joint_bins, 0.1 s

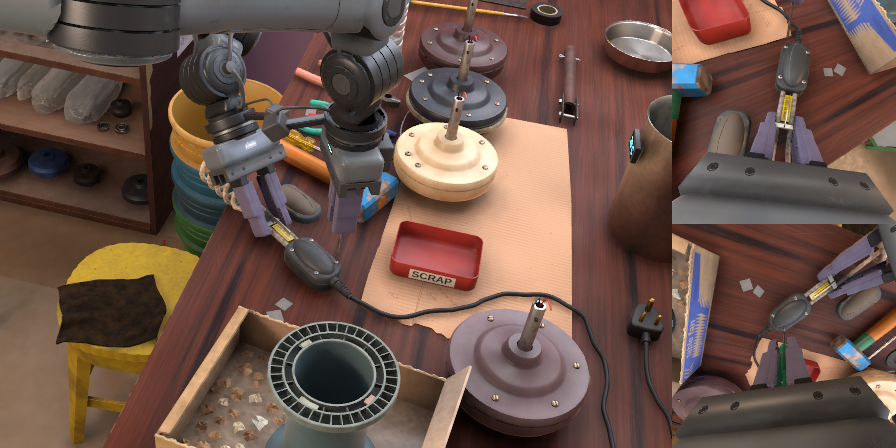R joints 90 -7 -111 59 -72 11 130, 535 48 106, 0 0 -100, -45 89 1, 13. L joints 67 49 -116 118 -8 -41 -93, 431 103 21, 52 -37 -77, -58 -81 0, 25. Torso joints 488. Camera 642 -720 782, -11 74 -66, 97 23 9

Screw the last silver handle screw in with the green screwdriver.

128 128 128 128 128 128 128 1 128 128 128 128 128 128 128 0 128
